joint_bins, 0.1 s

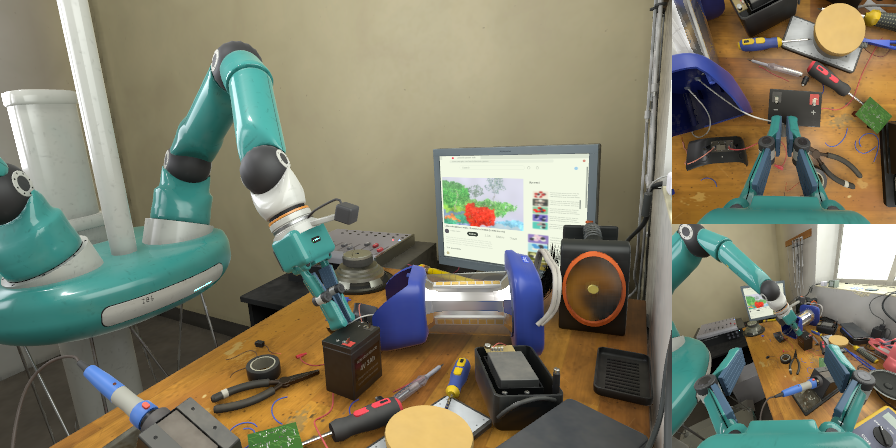R joints 51 26 106 58 92 37, 419 -331 1024, 42 90 -7, 90 -43 -6, 96. L joints -24 58 86 116 -31 73, 624 -17 839, 47 -1 -88, -2 -100 0, 6. Torso joints 519. Camera 954 -471 1101, -56 80 -23, 83 56 -9

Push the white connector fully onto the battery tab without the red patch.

128 128 128 128 128 128 255 124 125 136 104 125 152 9 128
